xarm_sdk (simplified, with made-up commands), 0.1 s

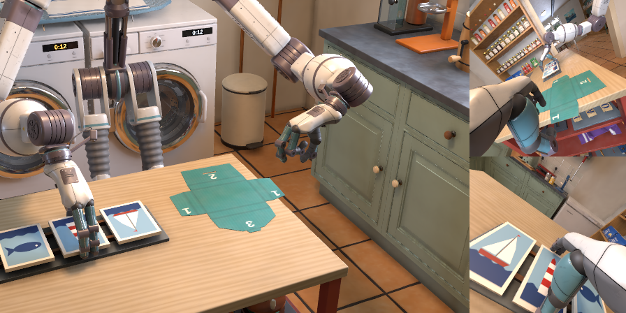R 704 -288 30, 2 -1 -100, 100 8 2, 119, tips 22 -25 145, 30 138 148, 6 138 150. L 637 298 80, 6 -27 -96, -24 93 -27, 35, tips 23 -20 140, 23 -96 141, 8 -54 93. Base. Camera 2025 -499 937, -80 36 -47, 39 92 4
right.set_servo_cartesian([703.7, -287.6, 30.0, 179.0, 0.4, 94.5])
right.set_gripper_position(850)
right.move_thumb(21.8, -25.3, 144.9)
right.move_index(29.7, 138.5, 148.2)
right.move_middle(5.8, 138.2, 150.3)
left.set_servo_cartesian([637.2, 298.2, 80.3, -164.2, -0.3, -165.6])
left.set_gripper_position(249)
left.move_thumb(23.2, -19.9, 139.8)
left.move_index(23.1, -96.0, 140.9)
left.move_middle(8.1, -54.4, 92.7)
base.move(0.0, 0.0, 0.0)

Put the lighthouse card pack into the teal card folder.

right.set_servo_cartesian([703.7, -287.7, 39.0, 178.9, 0.4, 94.5])
right.move_thumb(20.8, -21.3, 145.9)
right.move_index(29.6, 130.2, 151.0)
right.move_middle(5.8, 132.7, 151.3)
left.set_gripper_position(248)
left.move_thumb(23.4, -19.6, 139.8)
left.move_index(23.1, -96.0, 140.8)
left.move_middle(8.1, -53.9, 93.3)
base.move(0.0, -0.2, 0.0)
